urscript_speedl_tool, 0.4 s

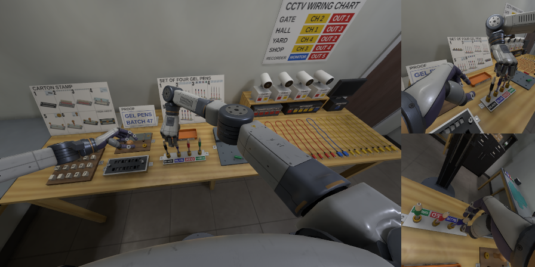R -120 519 404, -1 100 -1, -15 -1 -99, 17, tips 15 30 124, 24 63 125, 6 62 125, -10 40 66, -22 39 59. L -304 482 372, 72 68 12, -13 30 -94, 10, tips 15 -29 124, 15 -64 125, 7 -44 74, -10 -40 66, -21 -39 60. Base. Head -7 49. Camera 656, 0 75 66, 100 0 0

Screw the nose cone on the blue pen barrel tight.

speedl(in_tool([0.001, 0.001, -0.001, 0.00, 0.01, -0.01]), a=5) # right
rq_move(208) # right
set_thumb([0.000, 0.000, 0.000]) # right
set_index([0.000, 0.000, 0.000]) # right
set_middle([0.000, 0.000, 0.000]) # right
set_ring([0.000, 0.000, 0.000]) # right
set_little([0.000, 0.000, 0.000]) # right
speedl(in_tool([0.000, 0.000, 0.000, 0.00, 0.00, 0.00]), a=5) # left
rq_move(228) # left
set_thumb([0.000, 0.000, 0.000]) # left
set_index([0.000, 0.000, 0.000]) # left
set_middle([0.000, 0.000, 0.000]) # left
set_ring([0.000, 0.000, 0.000]) # left
set_little([0.000, 0.000, 0.000]) # left
set_base([0.000, 0.000, 0.000])
set_head([0.00, 0.00])
